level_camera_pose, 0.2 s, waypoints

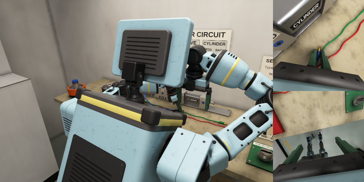R 212 381 704, 0 100 0, 79 0 -62, 110. L 249 627 1095, 37 93 -4, -9 -1 -100, 14. Base. Camera 647, -3 40 92, 100 7 0
R553595426500600500579500438110 L562657524537593496491499400014 B500500500

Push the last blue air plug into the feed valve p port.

L562658524536593496491499400000
